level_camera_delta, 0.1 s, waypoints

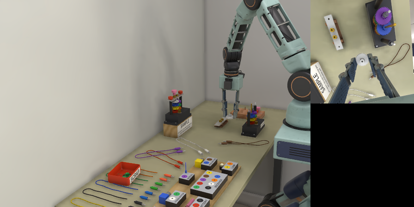R 324 587 1620, -1 100 1, 86 1 -51, 35. Base. Camera 1358, -1 31 95, 100 5 0

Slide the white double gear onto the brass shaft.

R539441508499500499491 B500500500
